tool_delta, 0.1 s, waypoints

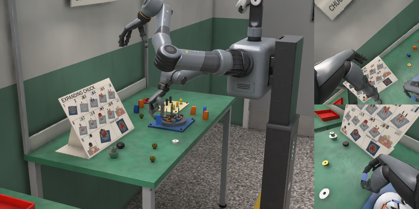R 4 720 2053, 23 89 -40, -96 26 3, 10, tips 16 28 123, 25 64 125, 6 45 64, -14 42 57. L -106 347 2030, 0 100 0, 89 0 -46, 96, tips 17 13 122, 29 -106 123, 6 -107 125, -18 -107 121. Base. Camera 813, 0 31 95, 100 0 0

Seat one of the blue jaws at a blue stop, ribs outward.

R487491479500499500490t502510497i499489497m500500500r500500500 L501500500500500500500 B500500500
